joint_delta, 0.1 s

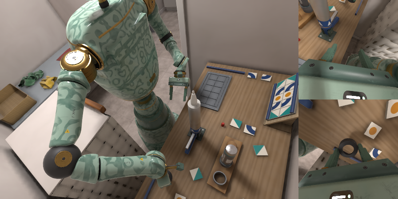R joints 73 64 -115 97 -125 57 -17, 366 -394 86, 1 -1 -100, 71 -71 1, 58. L joints 2 29 -44 118 64 -63 159, 273 1 140, 13 -75 -65, -99 -17 0, 68. Torso joints 418. Base. Camera 546 -448 843, -48 43 -77, 85 46 -27

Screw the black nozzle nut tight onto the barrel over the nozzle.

R568509494580482585430489 L500500500500499500500500 B500500500
